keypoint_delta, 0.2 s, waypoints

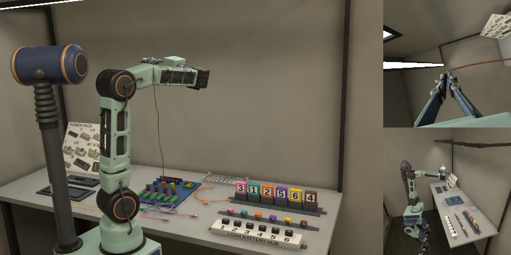R -187 127 1538, -73 -17 66, -13 99 11, 6. Base. Camera 1644, -2 26 97, 100 6 0

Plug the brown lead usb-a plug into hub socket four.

R500499500499506502501494500 B500500500
